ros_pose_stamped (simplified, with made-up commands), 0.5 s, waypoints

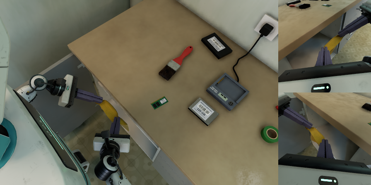R 336 51 814, 57 58 -58, 71 -70 0, 2. L 337 181 814, 60 -55 -58, -68 -74 0, 2. Camera 206 -214 1640, 32 33 -89, 75 -66 2
right_pose: {position: {x: 0.3362, y: 0.0513, z: 0.8137}, orientation: {x: -0.821, y: -0.344, z: -0.420, w: 0.177}}
right_gripper: {position: 0.0019}
left_pose: {position: {x: 0.3372, y: 0.1811, z: 0.8143}, orientation: {x: 0.828, y: -0.323, z: 0.428, w: 0.165}}
left_gripper: {position: 0.0017}

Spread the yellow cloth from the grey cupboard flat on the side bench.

right_pose: {position: {x: 0.3316, y: 0.0901, z: 0.9050}, orientation: {x: -0.807, y: -0.365, z: -0.423, w: 0.193}}
right_gripper: {position: 0.0000}
left_pose: {position: {x: 0.3314, y: 0.2212, z: 0.9050}, orientation: {x: 0.809, y: -0.347, z: 0.436, w: 0.188}}
left_gripper: {position: 0.0016}
